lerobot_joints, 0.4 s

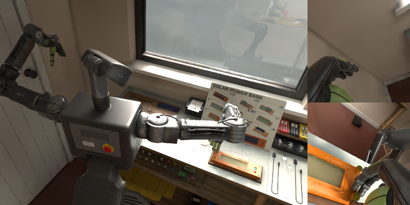R joints 82 77 -104 78 107 -104 -157, 292 -514 48, -3 0 -100, -92 40 3, 14, tips 15 35 124, 24 66 126, 7 61 125, -10 40 66, -21 39 60. L joints 112 83 -69 102 89 -96 18, 401 445 395, 0 0 -100, -100 0 0, 96, tips 15 12 123, 21 -106 124, 4 -106 125, -13 -107 122, -28 -104 102. Torso joints 389. Base. Camera -596 -346 1006, 77 17 -62, 24 -97 3
{"right_j1.pos": 82.0, "right_j2.pos": 77.3, "right_j3.pos": -104.4, "right_j4.pos": 78.4, "right_j5.pos": 107.5, "right_j6.pos": -103.6, "right_j7.pos": -156.8, "right_grip.pos": 15, "right_thumb_x.pos": 14.7, "right_thumb_y.pos": 34.6, "right_thumb_z.pos": 124.4, "right_index_x.pos": 23.9, "right_index_y.pos": 65.8, "right_index_z.pos": 125.5, "right_middle_x.pos": 6.5, "right_middle_y.pos": 61.5, "right_middle_z.pos": 125.2, "right_ring_x.pos": -10.0, "right_ring_y.pos": 40.5, "right_ring_z.pos": 65.9, "right_little_x.pos": -21.1, "right_little_y.pos": 38.8, "right_little_z.pos": 59.8, "left_j1.pos": 111.8, "left_j2.pos": 83.2, "left_j3.pos": -69.0, "left_j4.pos": 101.7, "left_j5.pos": 89.5, "left_j6.pos": -96.2, "left_j7.pos": 18.1, "left_grip.pos": 100, "left_thumb_x.pos": 15.1, "left_thumb_y.pos": 12.0, "left_thumb_z.pos": 123.1, "left_index_x.pos": 21.1, "left_index_y.pos": -105.6, "left_index_z.pos": 124.2, "left_middle_x.pos": 4.0, "left_middle_y.pos": -106.2, "left_middle_z.pos": 125.3, "left_ring_x.pos": -12.5, "left_ring_y.pos": -106.9, "left_ring_z.pos": 121.5, "left_little_x.pos": -28.1, "left_little_y.pos": -104.4, "left_little_z.pos": 102.2, "t1.pos": 389.4, "forward.pos": 0.0, "left.pos": 0.0, "turn_left.pos": 0.0}

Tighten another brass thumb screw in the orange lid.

{"right_j1.pos": 78.5, "right_j2.pos": 81.1, "right_j3.pos": -101.4, "right_j4.pos": 73.1, "right_j5.pos": 120.4, "right_j6.pos": -97.2, "right_j7.pos": -139.5, "right_grip.pos": 0, "right_thumb_x.pos": 15.7, "right_thumb_y.pos": 44.8, "right_thumb_z.pos": 120.4, "right_index_x.pos": 22.7, "right_index_y.pos": 59.7, "right_index_z.pos": 124.0, "right_middle_x.pos": 5.5, "right_middle_y.pos": 54.9, "right_middle_z.pos": 123.1, "right_ring_x.pos": -10.0, "right_ring_y.pos": 40.5, "right_ring_z.pos": 62.9, "right_little_x.pos": -20.1, "right_little_y.pos": 38.8, "right_little_z.pos": 56.8, "left_j1.pos": 111.9, "left_j2.pos": 83.2, "left_j3.pos": -69.0, "left_j4.pos": 101.7, "left_j5.pos": 89.5, "left_j6.pos": -96.2, "left_j7.pos": 18.2, "left_grip.pos": 100, "left_thumb_x.pos": 15.1, "left_thumb_y.pos": 12.0, "left_thumb_z.pos": 123.1, "left_index_x.pos": 21.1, "left_index_y.pos": -105.6, "left_index_z.pos": 124.2, "left_middle_x.pos": 4.0, "left_middle_y.pos": -106.2, "left_middle_z.pos": 125.3, "left_ring_x.pos": -12.5, "left_ring_y.pos": -106.9, "left_ring_z.pos": 121.5, "left_little_x.pos": -28.1, "left_little_y.pos": -104.4, "left_little_z.pos": 102.2, "t1.pos": 389.4, "forward.pos": -0.1, "left.pos": 0.0, "turn_left.pos": 0.0}
